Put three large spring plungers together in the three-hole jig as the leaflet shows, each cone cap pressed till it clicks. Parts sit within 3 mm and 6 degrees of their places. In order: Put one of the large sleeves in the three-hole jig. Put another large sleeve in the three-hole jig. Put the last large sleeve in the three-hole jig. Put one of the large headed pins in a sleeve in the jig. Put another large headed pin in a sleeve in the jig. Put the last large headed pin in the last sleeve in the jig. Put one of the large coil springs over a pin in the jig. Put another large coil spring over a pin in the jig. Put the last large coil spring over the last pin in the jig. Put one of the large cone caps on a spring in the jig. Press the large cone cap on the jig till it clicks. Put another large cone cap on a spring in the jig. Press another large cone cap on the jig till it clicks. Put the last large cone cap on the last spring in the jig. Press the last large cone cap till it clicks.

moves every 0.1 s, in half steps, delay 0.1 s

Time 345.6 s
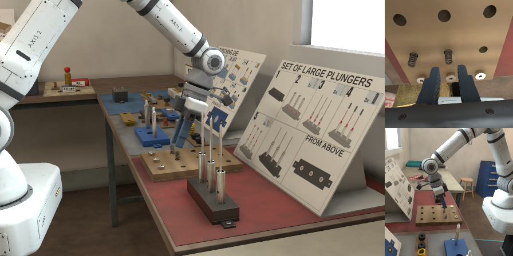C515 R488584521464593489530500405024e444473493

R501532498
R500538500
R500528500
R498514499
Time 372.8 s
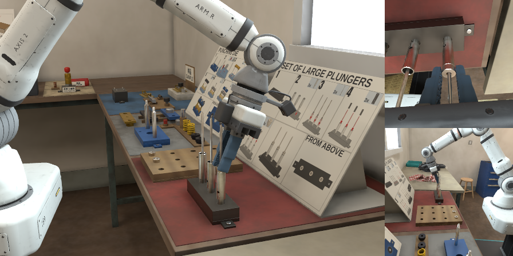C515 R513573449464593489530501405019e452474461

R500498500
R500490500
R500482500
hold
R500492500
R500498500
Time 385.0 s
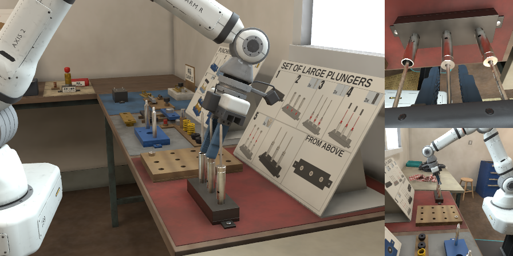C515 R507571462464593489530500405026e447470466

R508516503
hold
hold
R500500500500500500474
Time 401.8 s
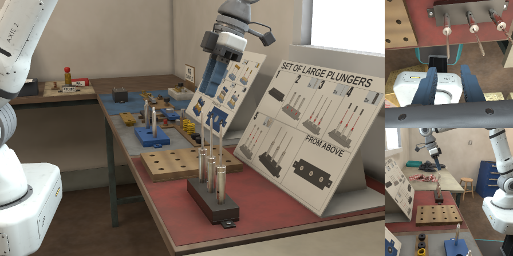C515 R507542478464593489530500405032e438465471

R500500500
hold
hold
hold
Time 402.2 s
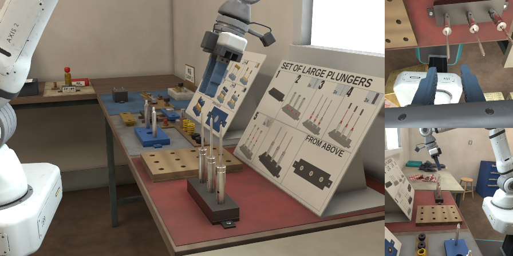C515 R507542478464593489530500405032e438465471

hold
hold
hold
hold
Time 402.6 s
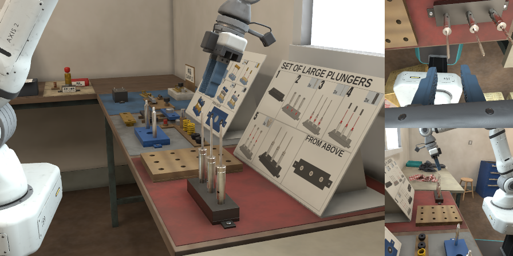C515 R507542478464593489530500405032e438465471

done
